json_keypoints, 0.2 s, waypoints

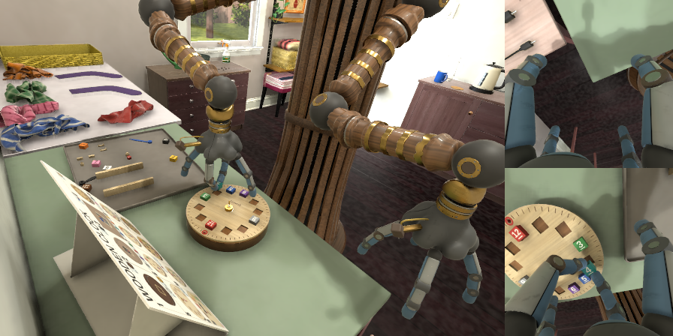R 597 -116 81, 0 1 -100, -98 -18 0, 18, tips 0 -19 179, 115 0 177, 0 19 179, -115 0 177. L 629 439 106, 0 0 -100, 0 -100 0, 195, tips 0 110 179, 110 0 179, 0 -110 179, -110 0 179. Base. Camera 1187 285 603, -76 -37 -54, -50 86 10
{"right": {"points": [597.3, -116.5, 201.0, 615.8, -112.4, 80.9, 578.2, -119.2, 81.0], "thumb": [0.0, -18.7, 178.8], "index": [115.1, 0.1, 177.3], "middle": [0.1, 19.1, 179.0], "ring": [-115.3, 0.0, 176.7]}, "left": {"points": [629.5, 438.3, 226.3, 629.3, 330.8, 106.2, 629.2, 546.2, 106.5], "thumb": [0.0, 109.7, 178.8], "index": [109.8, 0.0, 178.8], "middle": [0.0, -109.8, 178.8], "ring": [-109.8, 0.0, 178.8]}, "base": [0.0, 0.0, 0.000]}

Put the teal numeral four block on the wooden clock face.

{"right": {"points": [599.3, -115.3, 196.5, 610.1, -113.3, 76.4, 586.9, -117.7, 76.6], "thumb": [0.0, -10.4, 173.8], "index": [115.9, 0.0, 177.3], "middle": [-0.5, 7.0, 172.9], "ring": [-115.4, 0.0, 176.6]}, "left": {"points": [629.4, 438.2, 226.4, 629.2, 330.7, 106.3, 629.2, 546.1, 106.6]}, "base": [0.0, 0.1, 0.000]}
